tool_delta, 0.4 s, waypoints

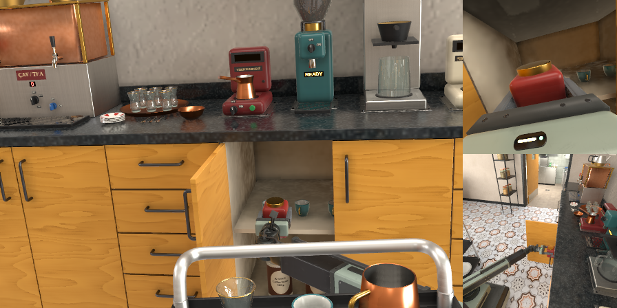R 105 762 1843, 21 -9 97, 98 0 -21, 85. Camera 1345, -2 28 96, 100 8 0

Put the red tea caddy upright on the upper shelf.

R491499593500500500490
